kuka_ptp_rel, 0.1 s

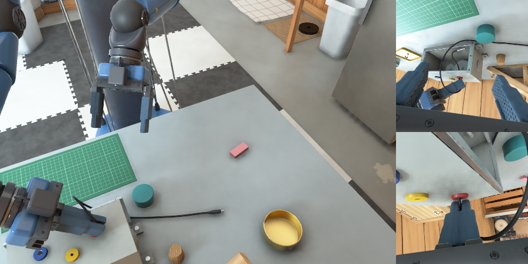R joints 33 29 52 55 -84 -98, 611 -343 125, 44 68 -59, -84 54 0, 3. L joints -51 8 93 -6 -54 9, 449 -211 157, 52 -50 -69, 70 72 0, 94. Torso joints 722. Camera 900 -333 616, -54 39 -74, 59 81 -1

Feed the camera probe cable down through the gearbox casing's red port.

R: GRIP(0.3)
